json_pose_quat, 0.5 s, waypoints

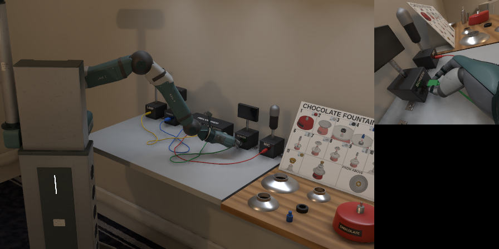R 174 -736 37, 65 -58 -49, -70 -71 -9, 7, tips 13 30 124, 16 60 126, 7 45 63. Base. Camera -1898 -507 946, 93 0 -37, 0 -100 1
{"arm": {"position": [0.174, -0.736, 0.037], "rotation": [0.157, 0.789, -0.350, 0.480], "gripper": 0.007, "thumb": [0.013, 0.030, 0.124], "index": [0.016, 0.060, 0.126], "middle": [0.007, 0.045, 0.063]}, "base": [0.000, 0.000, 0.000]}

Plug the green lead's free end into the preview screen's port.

{"arm": {"position": [0.183, -0.739, 0.036], "rotation": [0.155, 0.791, -0.347, 0.480], "gripper": 0.000, "thumb": [0.015, 0.040, 0.122], "index": [0.018, 0.049, 0.122]}}
